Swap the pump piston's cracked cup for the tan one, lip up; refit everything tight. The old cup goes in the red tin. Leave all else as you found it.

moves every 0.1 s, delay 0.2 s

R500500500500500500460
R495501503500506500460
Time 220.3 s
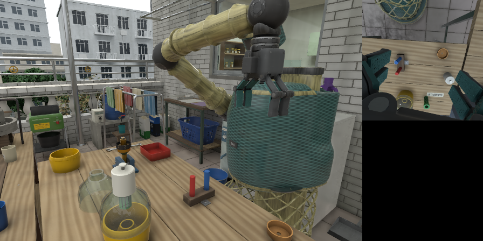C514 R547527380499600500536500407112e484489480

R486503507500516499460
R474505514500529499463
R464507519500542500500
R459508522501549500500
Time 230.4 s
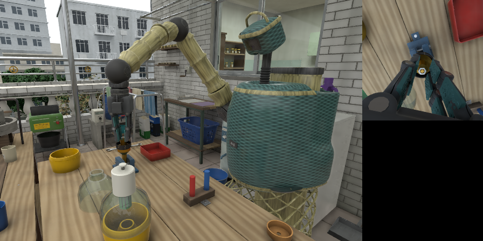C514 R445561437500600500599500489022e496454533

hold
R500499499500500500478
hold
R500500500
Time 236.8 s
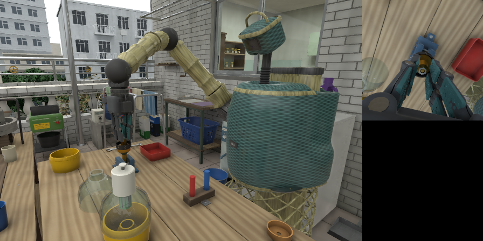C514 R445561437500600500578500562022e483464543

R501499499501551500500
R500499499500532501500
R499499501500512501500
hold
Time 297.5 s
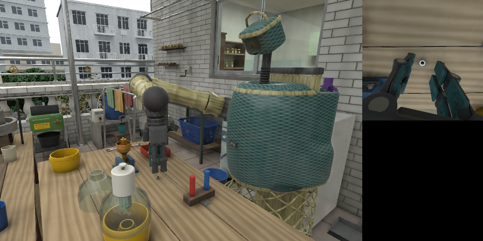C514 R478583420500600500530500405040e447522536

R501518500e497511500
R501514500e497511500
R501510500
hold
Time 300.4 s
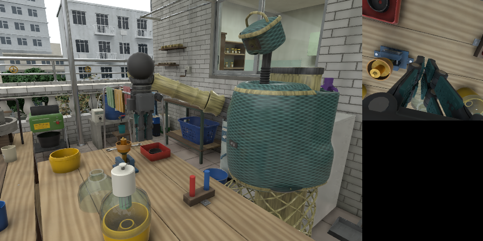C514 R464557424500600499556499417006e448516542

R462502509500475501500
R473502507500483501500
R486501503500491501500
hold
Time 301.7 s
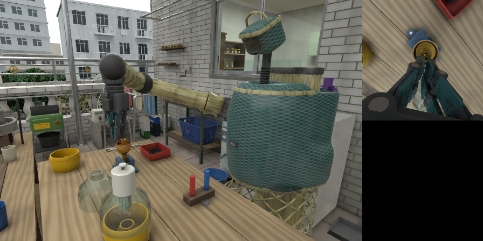C514 R442558433500600500589500455006e446524551

R502507502
hold
hold
R501503500501521500500e500500499
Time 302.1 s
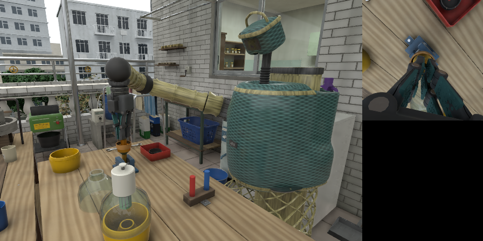C514 R444560437500600499589500455006e446525555

R500503500501543500500
R500503500501551499500
R500503500501552499500
R500503500501553499500
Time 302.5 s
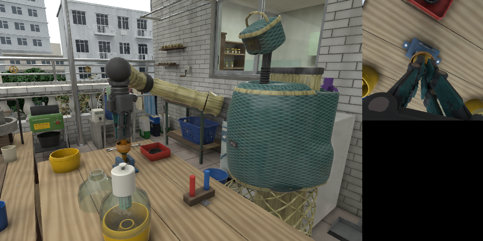C514 R444560437500600500565500424006e446523555

R500503500501552500500e504489501
R500503500501553500500
R500503500501554499500
R500503500501554499500
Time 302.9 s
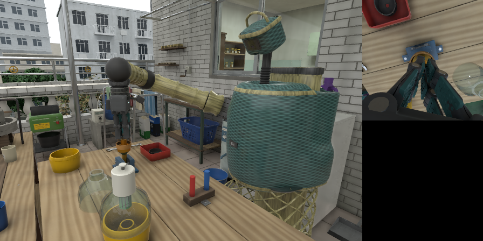C514 R444560437500600500494500400006e448517556

R500502500501555500500e505486500
R500502500501555500500
R500502500500555500500
R500502500501555500500
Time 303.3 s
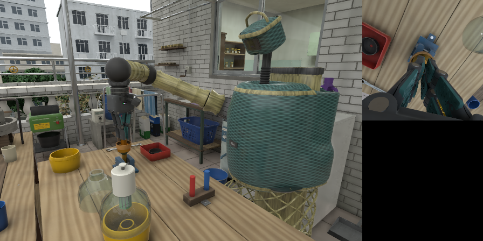C514 R444560437500600500424500435006e451511557

R500502500501555499500
R500502500501555500500e508484499
R500502500501556500500
R500502500500555500500
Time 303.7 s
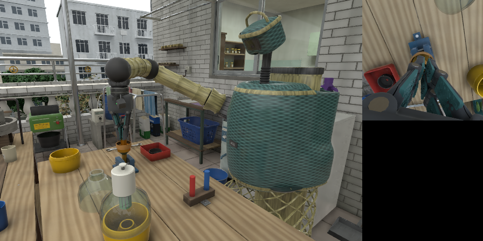C514 R444560437500600500400500509006e454504557

R500502500501555500500
R500502500501554500500
R500502500501554500500
R500501500501555500500e512481495
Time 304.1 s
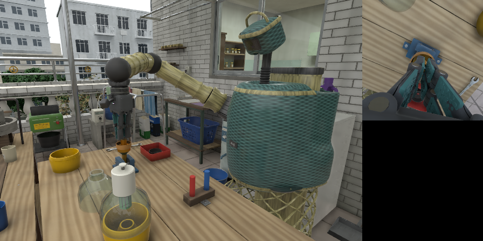C514 R444560437500600500438500579006e458496556

R500501500501555500500
R500501500501555499500
R500501500501554500500
R500501500501554500500
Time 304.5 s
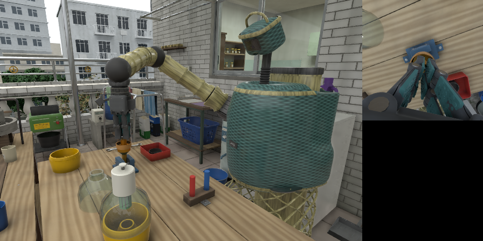C514 R444560437500600500514500599006e464487554

R500501500501554500500
R500499500501539500500
R500496500500517500500
hold
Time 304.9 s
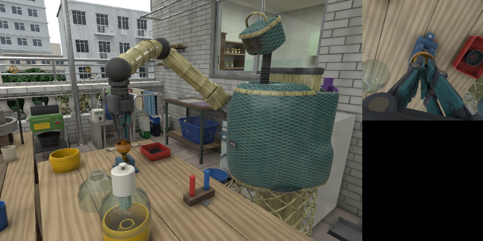C514 R444560437500600500580500560006e471476551

hold
R500497500
R500498500500499500516
hold
hold
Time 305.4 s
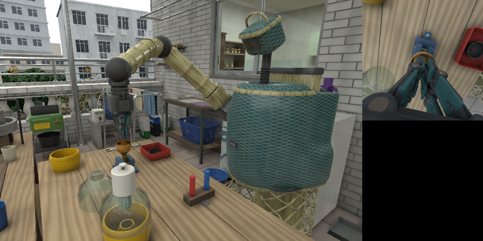C514 R444560437500600500584500554006e473474550

hold
R501501499500497500500
R501501499500478500500
R500501500500457500500e482521508
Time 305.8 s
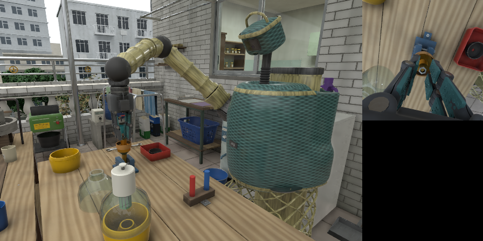C514 R444560437500600500583500555022e473474550

R499501500500448500500
R500500500500446500500
R501499499500446500500
R501500500500446500500
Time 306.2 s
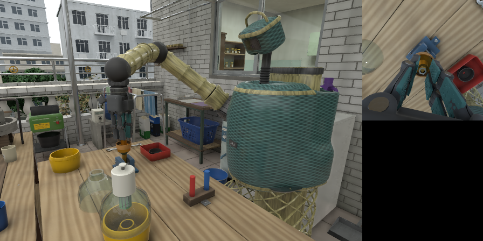C514 R444560437500600500537500593022e467481553

R500501501500446500500
R500500500499446500500e486525505
R500500499499445500500
R500501500500446500500
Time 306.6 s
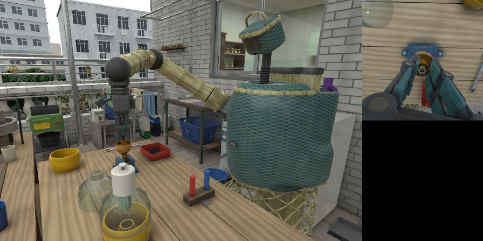C514 R444560437500600500458500591022e461490555

R501500500500446500500
R501500499500446500500
R500500500500446500500
R500500500500446500500e490520500
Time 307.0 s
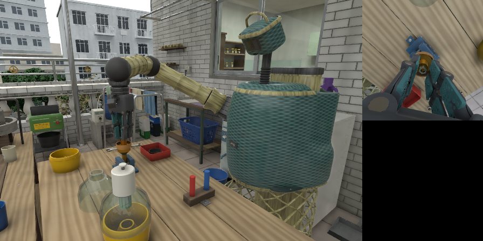C514 R445560437500600500405500533022e456500556

R500500500500446500500
R500501500500445500500
R500500499500446500500
R501499499500446500500
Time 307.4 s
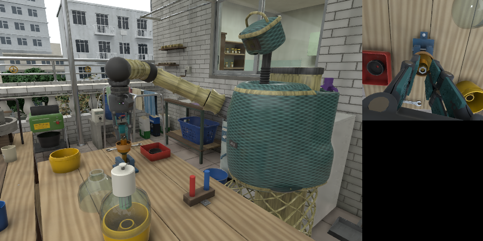C514 R444560437500600500407500464022e452508557

R501500499500446500500e493518499
R500501500500446500500
R500501500500446500500
R501500500500446500500
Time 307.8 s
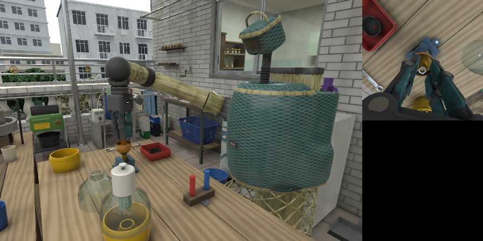C514 R444560437500600500471500404022e449514556

R501499500500447500500
R500500500500448500500e495516498
R500500500500448500500
R500501499500449500500
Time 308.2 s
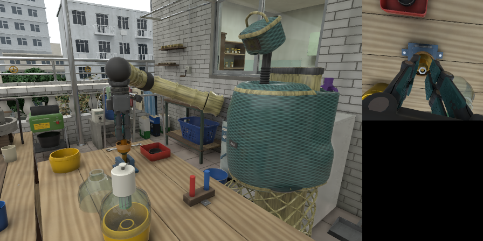C514 R444560437500600500548500412022e447520556

R500500499500465500500
R501500500500486500500
R501500500500497500500
hold
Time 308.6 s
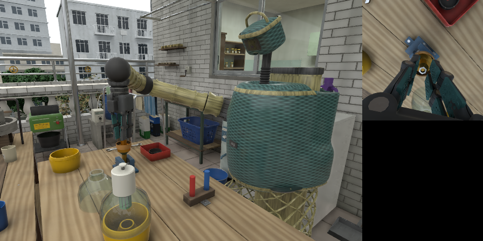C514 R444560437500600500589500454022e446525555

hold
R500500500500500500478
R500499500
hold
hold
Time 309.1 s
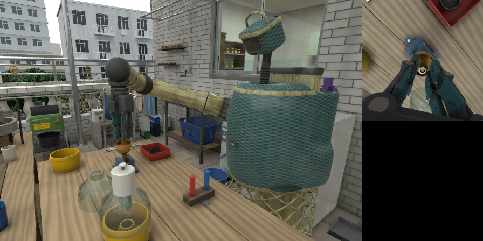C514 R444560437500600500589500455022e446526555

hold
hold
R500500500500522500500
R500500500500543500500e503490502
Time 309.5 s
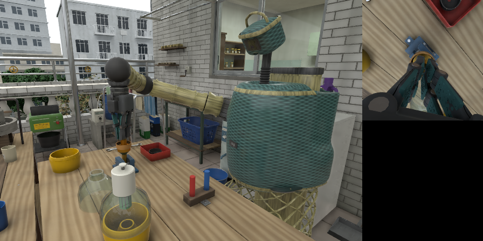C514 R444560437500600500589500455006e446526555

R500500500500551500500
R500500500500551500500e503490501
R500500500501551500500
R500499500501552500500
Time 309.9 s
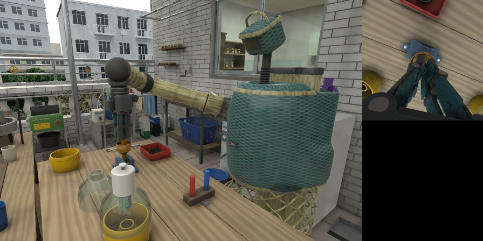C514 R444560437500600500557500418006e447522556

R500500500500553500500
R500500500500554500500
R500500500501554500500e505486500
R500500500501554500500
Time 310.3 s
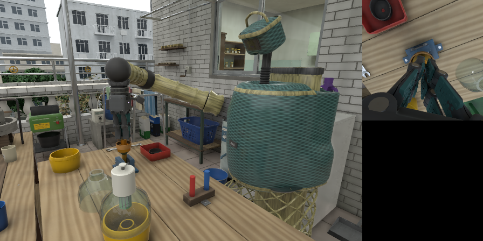C514 R444560437500600500484500401006e449516556

R500500500500554500500
R500499500500554500500
R500499500501554500500
R500499500501555500500e507484499
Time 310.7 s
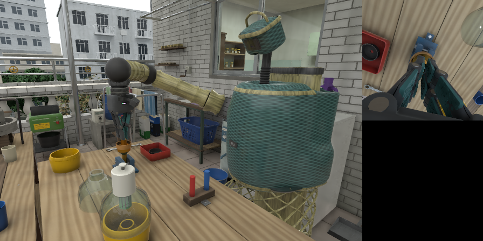C514 R444560437500600500418500443006e451510557

R500499500500555500500
R500499500500554500500
R500499500501554500500
R500499500501554500500
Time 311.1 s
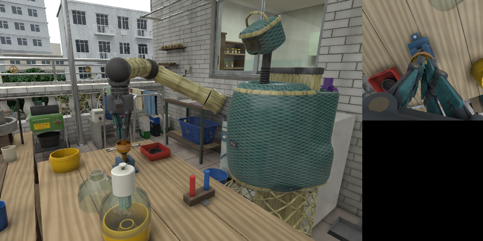C514 R444560437500600500402500521006e454503557

R500499500501554500500
R500500500501554500500e511482496
R500500500501554500500
R500500500500555500500
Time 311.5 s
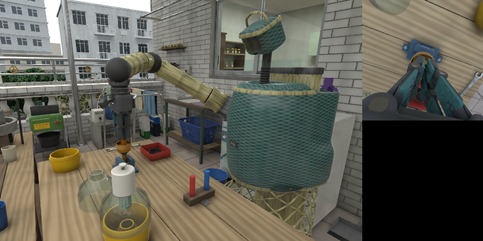C514 R444560437500600500447500585006e459494556

R500500500500555500500
R500500500501554500500
R500500500501554500500
R500500500501553500500e516479492
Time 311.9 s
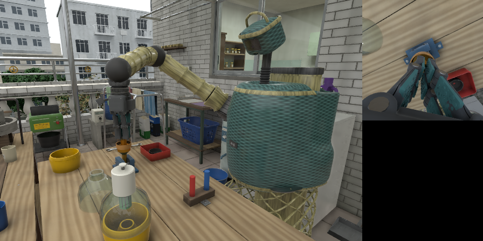C514 R444560437500600500525501597006e465485554

R500500500501538500500
R500500500500517500500
R500499500500504500500
hold
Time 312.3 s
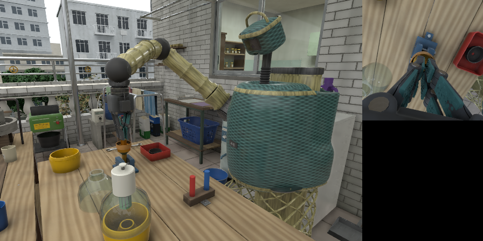C514 R444560437500600500582500558006e471476551

R500499500500500500516
hold
hold
hold
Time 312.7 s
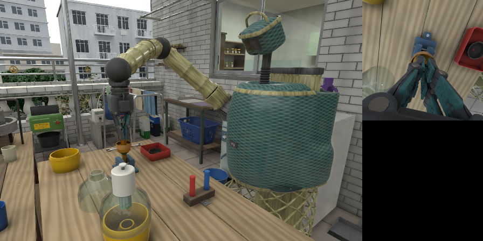C514 R444560437500600500584500554006e472476551

R501500499500499500500
R501500499500484500500
R500500500500462500500
R499501500500449500500
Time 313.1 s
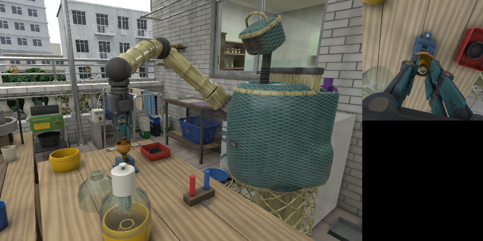C514 R444560437500600500584500555022e472476551

R500501500500446500500
R501500500500446500500
R501499500500446500500
R500500500500446500500
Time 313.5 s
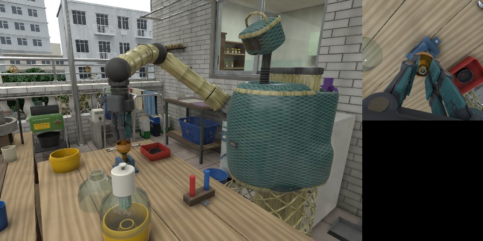C514 R444560437500600500533500595022e465484553

R500501499500446500500
R500500499500446500500e486524504
R500500500500446500500
R500500501500446500500
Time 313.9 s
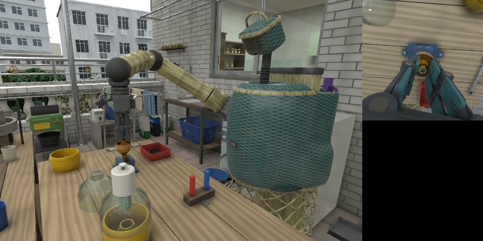C514 R444560437500600500455500589022e460493555

R501500500500446500500
R501500499500446500500
R500501499500446499500
R500500500500446499500
